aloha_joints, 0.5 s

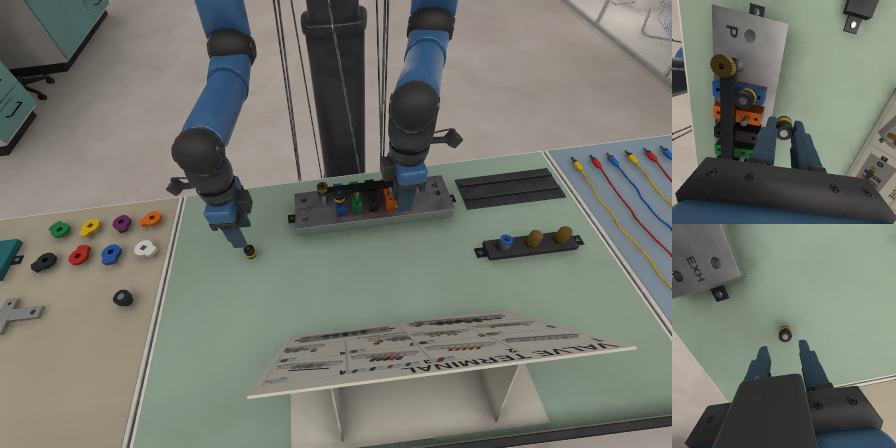R joints 0 3 94 0 -96 -90, 453 -215 87, 0 0 -100, 100 0 0, 42. L joints -15 -2 104 0 -101 -69, 410 127 112, 0 0 -100, 99 11 0, 23. Torso joints 830. Base. Camera 870 23 659, -60 -5 -80, 1 100 -7
[-0.264, -0.041, 1.808, -0.005, -1.764, -1.197, 0.24, -0.001, 0.046, 1.633, 0.001, -1.680, -1.571, 0.44, 0.830, 0.000, 0.000, 0.000]

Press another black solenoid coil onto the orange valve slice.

[-0.373, -0.166, 1.967, -0.002, -1.805, -1.114, 0.13, -0.001, 0.047, 1.631, 0.001, -1.679, -1.571, 0.44, 0.830, 0.000, 0.000, 0.000]
